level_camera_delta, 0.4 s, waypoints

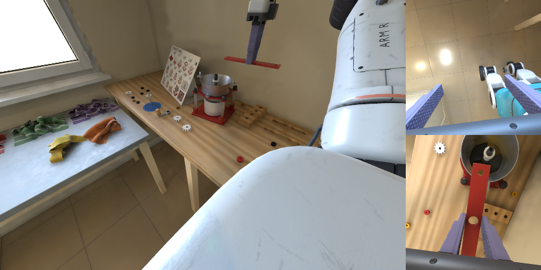R 190 148 595, 0 100 0, 56 0 83, 32. L -323 161 -146, 0 100 0, 70 0 72, 128. Base. Head -46 43. Camera 469, 0 68 73, 100 0 0

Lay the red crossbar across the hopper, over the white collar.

R500499500500500500468 L500500500 B583500497 E500500
